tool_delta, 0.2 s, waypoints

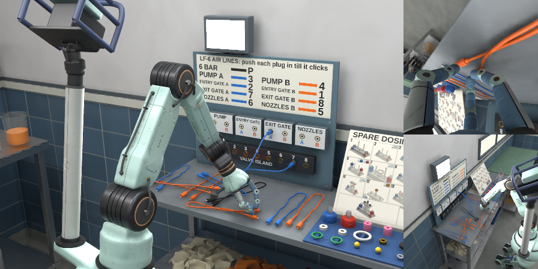R 150 784 1506, 52 84 -12, 26 -2 96, 16, tips 0 -32 146, 7 3 146, -8 4 147. Base. Camera 1677, -1 32 95, 100 3 0

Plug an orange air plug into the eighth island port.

R501508495481499476499t500500499i499500500m501500500 B500500500
